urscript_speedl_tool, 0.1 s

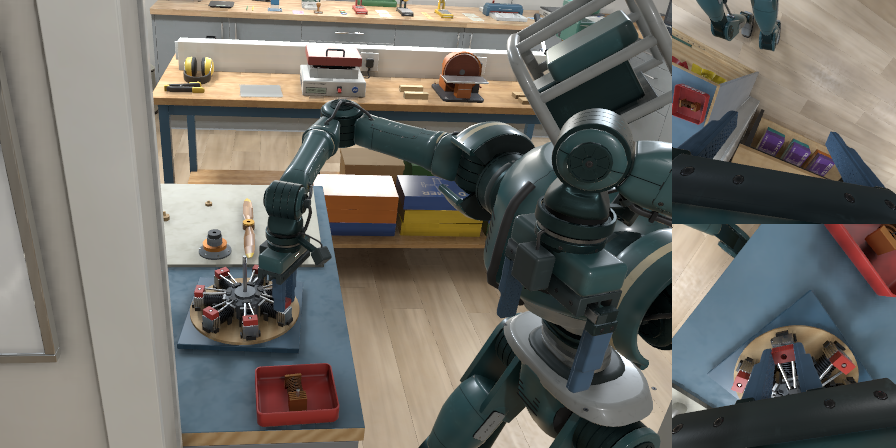R -58 675 947, 0 100 0, -43 0 -91, 25. L 234 392 501, 0 100 0, 34 0 -94, 110. Base. Camera 743, 3 47 88, 100 -6 0

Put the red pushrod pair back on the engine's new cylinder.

speedl(in_tool([0.000, 0.000, 0.020, 0.00, 0.00, 0.00]), a=5) # right
rq_move(255) # right
speedl(in_tool([0.000, 0.000, 0.000, 0.00, 0.00, 0.00]), a=5) # left
rq_move(0) # left
set_base([0.000, 0.000, 0.00])
